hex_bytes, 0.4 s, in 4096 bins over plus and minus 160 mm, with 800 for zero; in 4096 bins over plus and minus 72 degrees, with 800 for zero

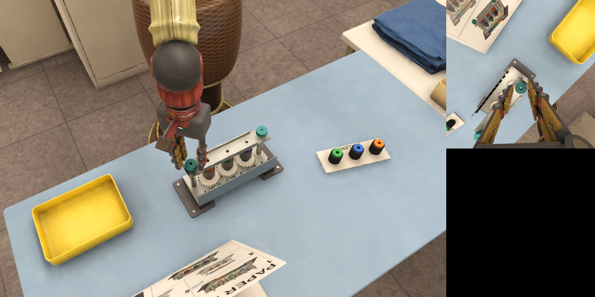R -75 668 428, 0 100 0, -95 0 32, 35. Base. Camera 817, 0 82 57, 100 0 0

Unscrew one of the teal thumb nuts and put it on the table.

8068018057FE7FF8A3B9A800800800
